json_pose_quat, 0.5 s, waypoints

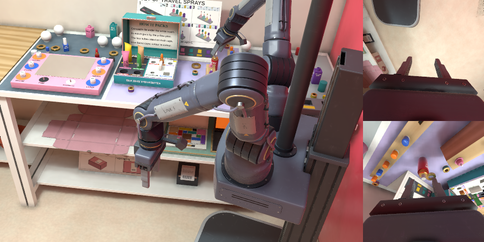R 374 -595 890, 39 -14 -91, 34 94 0, 45. L 310 311 927, 0 0 -100, 0 100 0, 60. Base. Camera -24 1056 1749, 25 -75 -61, -94 -35 5
{"right": {"position": [0.374, -0.595, 0.890], "rotation": [0.207, 0.170, 0.963, -0.035], "gripper": 0.045}, "left": {"position": [0.310, 0.311, 0.927], "rotation": [0.000, -0.002, 1.000, 0.000], "gripper": 0.060}, "base": [0.000, 0.000, 0.000]}

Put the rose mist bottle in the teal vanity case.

{"right": {"position": [0.378, -0.596, 0.833], "rotation": [0.205, 0.170, 0.963, -0.039]}}
